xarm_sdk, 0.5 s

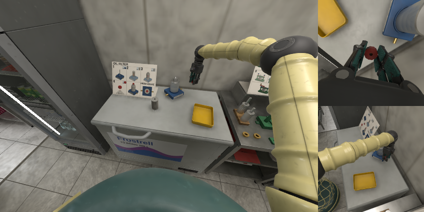R 970 -74 172, -1 -1 -100, 76 65 -1, 30. Camera 129 19 656, 69 17 -70, 24 -97 0
arm.set_servo_cartesian([969.8, -73.9, 171.6, -179.3, 0.0, 130.5])
arm.set_gripper_position(231)

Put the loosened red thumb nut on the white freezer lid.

arm.set_servo_cartesian([968.2, -114.3, 53.5, -179.5, 0.6, 87.3])
arm.set_gripper_position(155)
